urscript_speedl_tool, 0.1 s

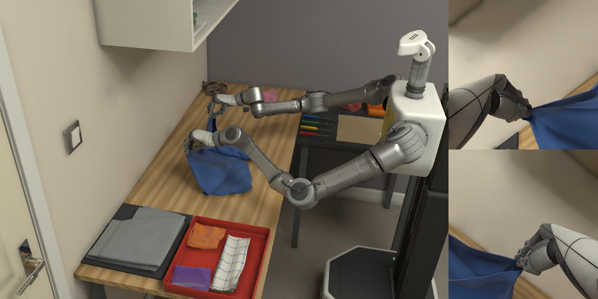R -60 993 1901, -52 85 9, -83 -53 14, 0, tips 18 45 134, 26 53 135, 4 50 133, -11 49 130. L -138 994 1597, -50 85 18, 80 53 -29, 0, tips 18 -46 135, 27 -56 136, 8 -54 135, -11 -51 132. Base. Camera 1195, 0 53 85, 100 0 0

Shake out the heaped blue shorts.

speedl(in_tool([-0.005, 0.011, -0.011, 0.00, 0.00, 0.00]), a=5) # right
rq_move(255) # right
set_thumb([0.000, 0.000, 0.000]) # right
set_index([0.000, 0.000, 0.000]) # right
set_middle([0.000, 0.000, 0.000]) # right
set_ring([0.000, 0.000, 0.000]) # right
speedl(in_tool([0.004, -0.012, -0.011, 0.00, 0.00, 0.00]), a=5) # left
rq_move(255) # left
set_thumb([0.000, 0.000, 0.000]) # left
set_index([0.000, 0.000, 0.000]) # left
set_middle([0.000, 0.000, 0.000]) # left
set_ring([0.000, 0.000, 0.000]) # left
set_base([0.000, 0.000, 0.00])
